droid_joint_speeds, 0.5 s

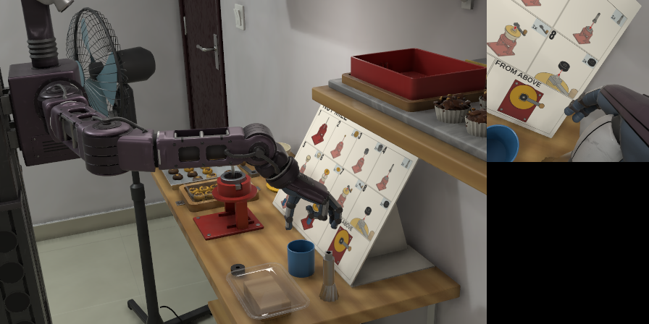R joints 93 83 -95 70 93 -51 2, 480 -562 135, 2 6 -100, 96 -27 0, 72, tips 13 -3 104, 20 82 106, 5 82 106, -8 34 56, -18 32 50. Torso joints 627. Base. Camera 51 -1515 666, 28 89 -36, 95 -32 -6

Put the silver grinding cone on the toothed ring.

[-0.15, -0.27, 0.07, -0.73, 0.35, 0.01, -0.62, 0.10, 0.000, 0.000, 0.000, 0.000, 0.000, 0.000, 0.000, 0.000, 0.000, 0.000, 0.000, 0.000, 0.000, 0.000, 0.000, 0.000, 0.000, 0.000, 0.000]
